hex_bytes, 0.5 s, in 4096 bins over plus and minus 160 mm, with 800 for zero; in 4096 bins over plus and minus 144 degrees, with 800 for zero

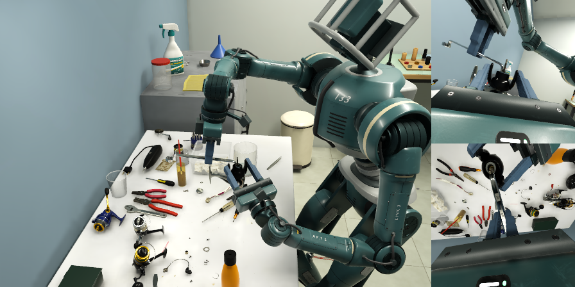R -32 570 936, -13 99 0, -1 0 -100, 12. L 48 600 933, -42 -43 80, 90 -9 43, 56. Base. Camera 1609, -1 49 87, 100 2 0

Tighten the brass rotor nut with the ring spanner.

7BC808812800800800FFF800800800800800800940800800800
